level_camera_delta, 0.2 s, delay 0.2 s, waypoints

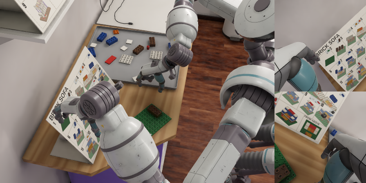R 67 1113 1020, -1 100 0, -94 -1 35, 53, tips 21 7 153, 21 108 154, 9 54 92. L -189 880 630, 0 100 0, 87 0 -49, 119, tips 21 14 152, 30 -130 154, 6 -130 154. Base. Camera 1183, 0 75 66, 100 -1 0

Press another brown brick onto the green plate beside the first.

R492495547500482500501t500500500i500501500m500500501 L500499500500500500500 B500500500
